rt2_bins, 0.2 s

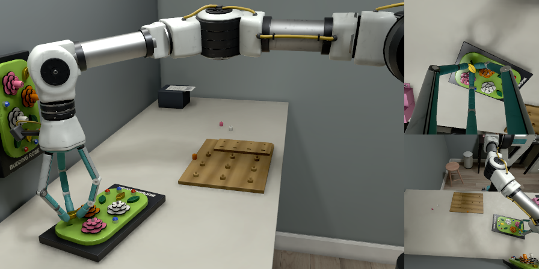R 680 60 839, 0 1 -100, -26 -96 -1, 16, tips 0 -15 199, 12 7 199, -12 7 199. Base. Camera 243 655 1260, 25 -90 -35, -96 -27 -1

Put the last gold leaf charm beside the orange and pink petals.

0 128 127 128 128 128 128 254 128 128 128 128 128 128 128 128 128 128 128 128
